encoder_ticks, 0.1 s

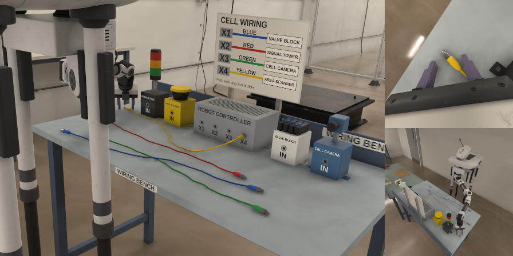R joints -63 82 94 58 -69 -62 -41, 861 426 15, 33 28 -90, 65 -76 0, 53. Torso joints 687. Base. Camera -581 -868 584, 80 50 -33, 55 -84 5
1332,2983,3117,2707,1263,1341,1581,53,687,0,0,2048

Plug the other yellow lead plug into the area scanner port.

1332,2984,3117,2708,1263,1341,1581,13,687,0,0,2048
